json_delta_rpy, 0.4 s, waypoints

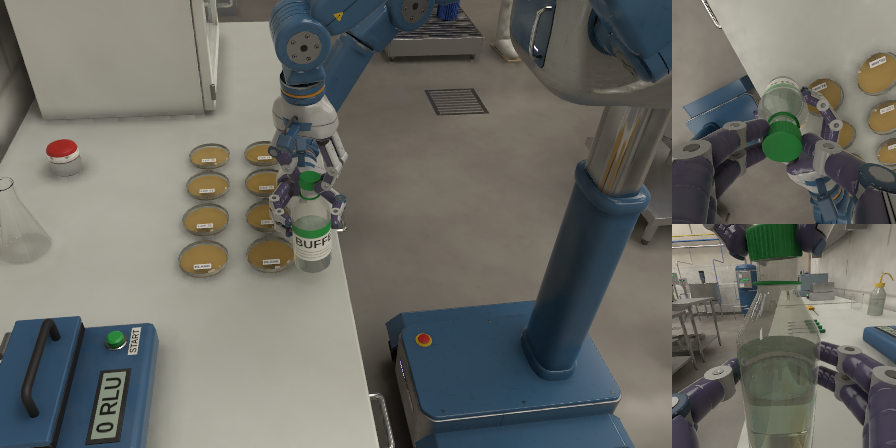R 587 224 124, 0 100 -5, 100 0 1, 56, tips 0 -41 145, 12 33 146, -12 32 146. L 587 231 221, -6 -9 -99, 88 -47 -1, 25, tips 0 22 145, 12 -20 146, -12 -21 147. Camera 654 967 751, -11 -76 -64, -99 13 3

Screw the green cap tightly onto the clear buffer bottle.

{"right": {"position": {"x": 0.7, "y": 0.6, "z": 1.7}, "rotation": {"roll": 0.1, "pitch": -0.1, "yaw": 0.0}, "grip": 0.33, "thumb": {"thumb_x": 0.0, "thumb_y": 27.0, "thumb_z": -6.0}, "index": {"index_x": 0.0, "index_y": -21.4, "index_z": -5.1}, "middle": {"middle_x": 0.0, "middle_y": -20.4, "middle_z": -5.0}}, "left": {"position": {"x": 0.6, "y": 0.4, "z": -6.5}, "grip": 0.08, "thumb": {"thumb_x": 0.0, "thumb_y": -7.5, "thumb_z": -2.1}, "index": {"index_x": 0.0, "index_y": 4.3, "index_z": -1.3}, "middle": {"middle_x": 0.0, "middle_y": 7.5, "middle_z": -2.2}}}
